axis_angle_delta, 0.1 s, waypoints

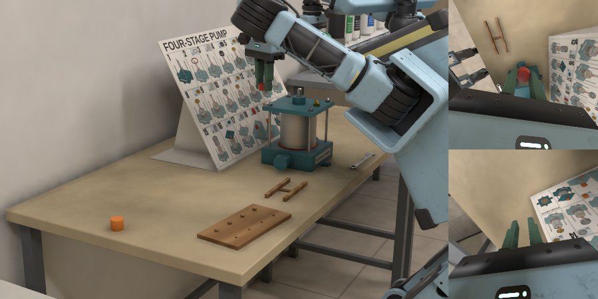R 559 -468 260, -1 0 -100, 20 98 0, 20. L 453 93 256, 0 1 -100, 91 -42 -1, 25. Base. Camera -347 1681 638, 48 -82 -30, -86 -50 0

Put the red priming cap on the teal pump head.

right position: 0.0 -0.1 0.0; rotation: -0.27 0.20 -0.94 0.6
left position: -3.0 -6.5 0.1; rotation: -0.98 -0.15 -0.16 0.1; gripper: 0.0
base: -0.1 -0.1 0.0
